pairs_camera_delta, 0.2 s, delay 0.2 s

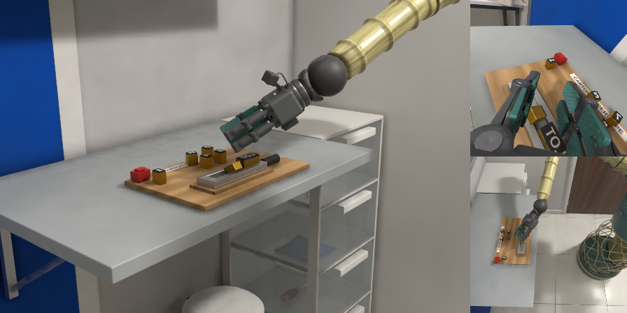R 0 -44 1181, -84 55 1, -16 -27 95, 36. Camera 402, -1 -96 -28

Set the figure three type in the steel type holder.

position x=-5 y=+1 z=-4 rotation rx=-0.2 ry=+25.9 rz=-0.7
